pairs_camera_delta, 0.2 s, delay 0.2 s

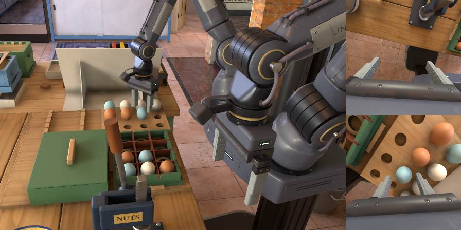R -114 -33 1154, -6 86 50, -83 -32 46, 58. L 109 107 553, -6 86 50, -33 -49 81, 110. Base. Camera 631, 6 -86 -50

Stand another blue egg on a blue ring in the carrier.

R: position x=+0 y=+10 z=+6 rotation rx=+0.0 ry=+0.0 rz=+0.1 | L: position x=+0 y=+0 z=+0 | base forward=+0 left=+0 turn_left=+0.0
